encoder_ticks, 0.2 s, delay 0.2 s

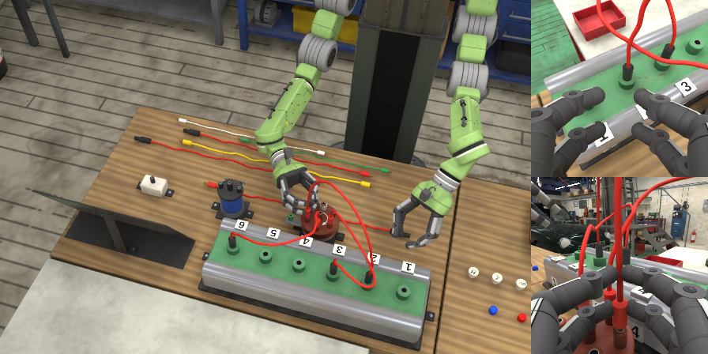R joints 13 -6 33 52 116 -63 1, 646 -121 956, 77 64 0, 64 -77 2, 1, tips 19 -8 144, 18 9 145, -18 12 145, -18 -12 145. L joints 3 6 53 50 48 -84 80, 717 137 1024, 62 -35 -70, -51 -86 -2, 25, tips 18 20 147, 18 -21 147, -18 -21 147, -18 20 147. Torso joints 769. Base. Camera 1533 68 2252, -58 -20 -79, -29 96 -2
2194,1980,2419,2636,3369,1334,2060,1,19,-8,144,18,9,145,-18,12,145,-18,-12,145,2084,2121,2650,2619,2596,1094,2960,25,18,20,147,18,-21,147,-18,-21,147,-18,20,147,769,0,0,2048

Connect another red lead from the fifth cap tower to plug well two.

2197,2011,2373,2602,3400,1322,2010,0,19,29,114,18,-42,93,-18,-42,93,-18,41,94,2083,2127,2646,2614,2594,1096,2960,25,18,20,147,18,-21,147,-18,-21,147,-18,20,146,769,0,0,2048
